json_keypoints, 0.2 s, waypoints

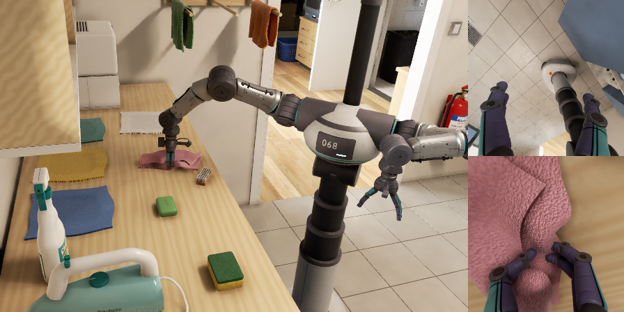R 189 -523 12, 1 1 -100, 87 49 1, 11, tips 0 -16 94, 8 8 95, -8 4 93. L 275 171 130, 0 0 -100, 0 -100 0, 83, tips 0 50 96, 8 -49 97, -8 -49 97. Camera 1260 206 740, -80 -37 -47, -45 89 6
{"right": {"points": [187.4, -523.8, 131.9, 175.5, -530.6, 11.7, 202.4, -515.6, 12.1], "thumb": [0.0, -16.5, 94.1], "index": [7.6, 7.6, 95.2], "middle": [-7.6, 3.6, 93.5]}, "left": {"points": [275.2, 171.3, 250.0, 275.2, 119.6, 130.0, 275.2, 222.8, 130.0], "thumb": [0.0, 50.0, 96.0], "index": [7.6, -49.3, 96.7], "middle": [-7.6, -49.3, 96.7]}}

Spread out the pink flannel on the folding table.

{"right": {"points": [187.3, -524.2, 126.2, 180.2, -527.7, 6.0, 197.7, -518.0, 6.4], "thumb": [0.0, 14.1, 74.1], "index": [7.6, -17.7, 79.0], "middle": [-7.6, -16.2, 80.2]}, "left": {"points": [275.7, 170.3, 250.1, 275.7, 118.7, 130.1, 275.7, 221.9, 130.1]}}
